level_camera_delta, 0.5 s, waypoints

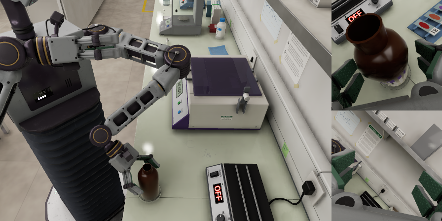R -125 284 552, 95 7 31, 31 -41 -86, 112. L -72 772 479, 68 65 -34, -46 1 -89, 104. Camera 857, -1 67 74, 100 1 0

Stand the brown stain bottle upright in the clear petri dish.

R499499500500500500500 L429454536500500500500
